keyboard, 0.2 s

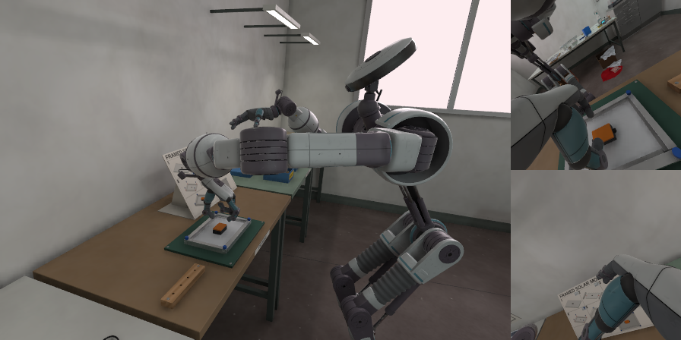R -45 220 1415, -49 43 -76, -81 9 58, 119, tips 21 -14 152, 30 130 154, 6 130 155. L -111 516 994, -1 100 0, -96 -1 27, 30, tips 24 -24 135, 24 -95 137, 9 -55 92. Camera 1385, 1 30 95, 100 -4 0

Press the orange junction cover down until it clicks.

L> d7 r25 s18 i1 q4 j2 z2 index 0 1 0
